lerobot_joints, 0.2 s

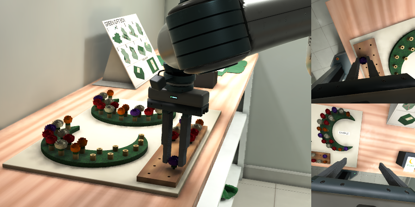R joints 110 56 -104 119 -79 87 -119, 516 -300 1103, 0 0 -100, 0 -100 0, 128. L joints 79 64 -101 137 -109 80 -23, 401 297 910, 0 0 -100, 99 -16 0, 27. Torso joints 772. Base. Camera 178 1230 1317, 27 -92 -28, -96 -29 4
{"right_j1.pos": 110.4, "right_j2.pos": 56.3, "right_j3.pos": -104.0, "right_j4.pos": 118.8, "right_j5.pos": -78.8, "right_j6.pos": 87.4, "right_j7.pos": -119.1, "right_grip.pos": 100, "left_j1.pos": 79.4, "left_j2.pos": 63.5, "left_j3.pos": -101.2, "left_j4.pos": 137.2, "left_j5.pos": -109.1, "left_j6.pos": 79.6, "left_j7.pos": -23.4, "left_grip.pos": 21, "t1.pos": 772.4, "forward.pos": 0.0, "left.pos": 0.0, "turn_left.pos": 0.0}

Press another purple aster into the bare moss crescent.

{"right_j1.pos": 110.4, "right_j2.pos": 56.3, "right_j3.pos": -104.0, "right_j4.pos": 118.9, "right_j5.pos": -78.8, "right_j6.pos": 87.4, "right_j7.pos": -119.1, "right_grip.pos": 100, "left_j1.pos": 82.4, "left_j2.pos": 64.2, "left_j3.pos": -99.1, "left_j4.pos": 138.5, "left_j5.pos": -104.6, "left_j6.pos": 82.0, "left_j7.pos": -23.7, "left_grip.pos": 0, "t1.pos": 772.4, "forward.pos": -0.1, "left.pos": 0.0, "turn_left.pos": 0.0}
